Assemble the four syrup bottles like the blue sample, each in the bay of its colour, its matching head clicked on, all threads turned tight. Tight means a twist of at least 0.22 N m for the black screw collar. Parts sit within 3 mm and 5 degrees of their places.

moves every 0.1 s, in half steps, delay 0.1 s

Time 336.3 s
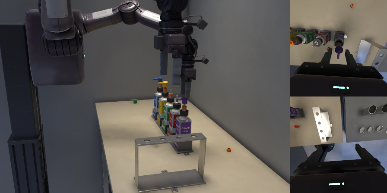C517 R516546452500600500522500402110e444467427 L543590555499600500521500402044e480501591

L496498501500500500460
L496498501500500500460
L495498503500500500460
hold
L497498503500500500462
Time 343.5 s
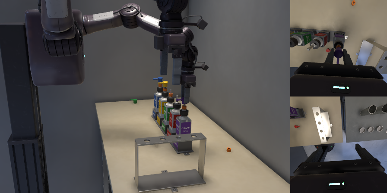C517 R516546452500600500522500402110e444467427 L543597555498600500521500402027e481505591

hold
hold
hold
hold
hold
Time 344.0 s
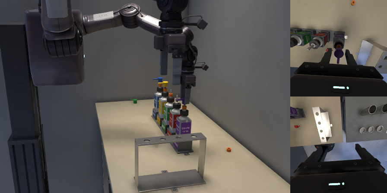C517 R516546452500600500522500402110e444467427 L543597555498600500521500402044e481505591

L497496503
L497482503
L496464501
L494436498498500493500
L489414494496498486500
L472410483494498479500e469440557
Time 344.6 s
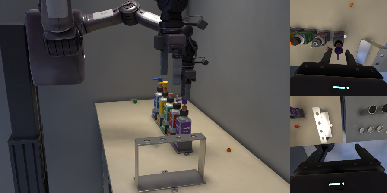C517 R516546451500600500522500402110e444467427 L543587555502600499522498402044e478497596

L455416469492498472500
L450432465493500475500
L455454469493500481500
L471484478495500490500
L487504489497500495500
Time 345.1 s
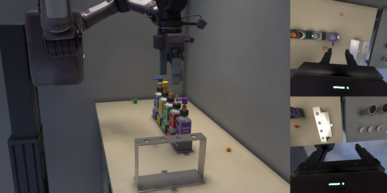C517 R516546452500600500522500402110e444467427 L532569547523597492521487403044e471487610

L494508498
hold
L495498503
hold
L496498501
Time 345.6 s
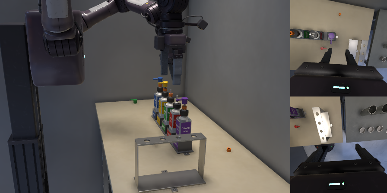C517 R516546452500600500522500402110e444467427 L531570546524597492521487403044e471488610

hold
hold
L499500502
hold
hold
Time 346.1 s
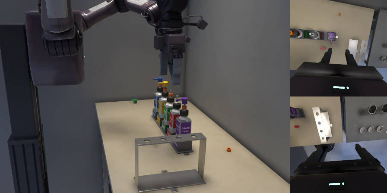C517 R516546452500600500522500402110e444467427 L532570546524597492521487403044e471488610

hold
B502500500
B508498500
B517496500
B526494501
B534493501
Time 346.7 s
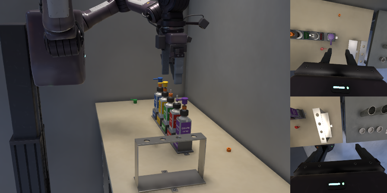C517 R520545452500600500522500402110e452467427 L536570546525597492521487403044e478488610

B540491502
B544490502
B545489501
B545490501
B544490501
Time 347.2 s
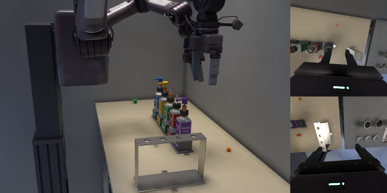C517 R548546452500600500522500403110e476467427 L563570547524597492522487403044e502488610

B541491501
B536492501
B530493501
B522495501
B513497501
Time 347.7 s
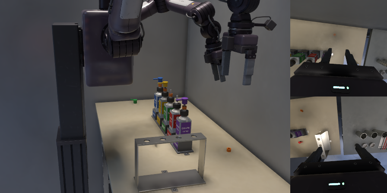C517 R567546453500600500523500403110e495467427 L581570547524597492522487403044e520488611

B505499500
L491496501
hold
hold
hold
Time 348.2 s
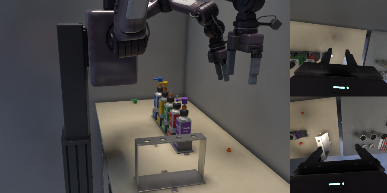C517 R567545453500600500523500403110e496467428 L582570547525597492522487403044e521488611

hold
hold
hold
hold
hold
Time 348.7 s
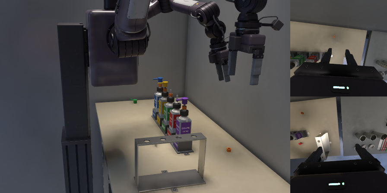C517 R568546453500600500523500403110e497467428 L583570547524597492522487403044e522488611

L501514503500500500492
L508536502
L511564504502500501500
L517586506504500499500
L519598506507500498500
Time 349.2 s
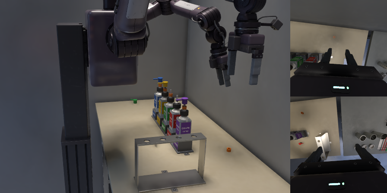C517 R568546453500600500523500403110e497467428 L585581547524597493522488403038e526495608

L519600506507500498500
L519600506504500499500
L518602508504500499500e522558463
L518602508507500498500
L519600506507500498500
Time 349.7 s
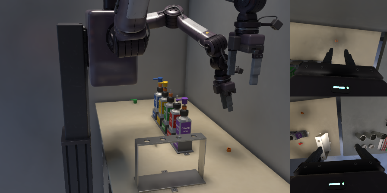C517 R568546453500600500523500403110e497467428 L592609549524597499522494403036e532510599

L517602506505498497500
L515600505505500497500
L513594504504500499500e501588456
L510582503504500499500e492590466
L501558504e492570479
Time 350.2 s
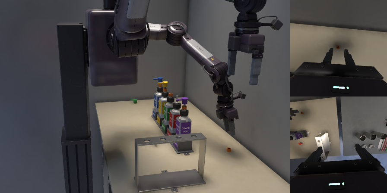C517 R568546453500600500523500403110e497467428 L597637550524597505522499403036e532532589

L497534503e494546486
L497514503e496526492
L497502501
hold
L497498501
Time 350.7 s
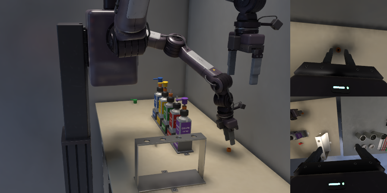C517 R568546453500600500523500403110e497467428 L597644550525597505522500403036e531538588

L497500501
L496506501
L494514500
L493520502e495528488
L495524503e495532484
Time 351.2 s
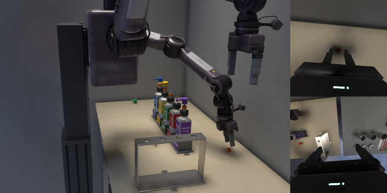C517 R568546453500600500523500403110e497467428 L597648550525597505522500403036e531541587

L497526503e494528479
L497524501e492524479
L496520501e493524481
L497514501e493520483
Le495514490
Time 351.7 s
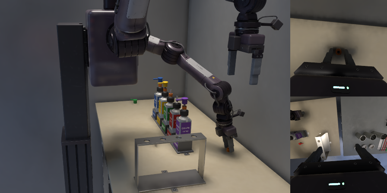C517 R568546453500600500523500403110e497467428 L597654550525597505522500403036e529546584

L497500501
hold
hold
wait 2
L495496503
hold
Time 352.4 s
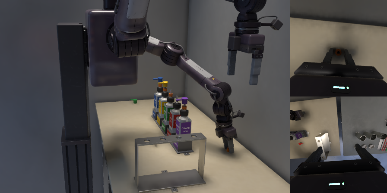C517 R568546453500600500523500403110e497467428 L597654550525597505522500403036e529547585

hold
hold
L496498501500500500476
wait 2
L497498503
hold
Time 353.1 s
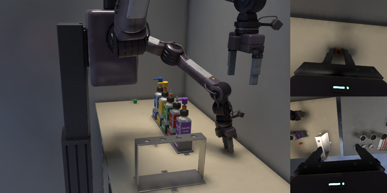C517 R568546453500600500523500403110e497467428 L597654550525597505522500403019e529547585

hold
L497494501
L497482501
L497464503500500500490
L495436503
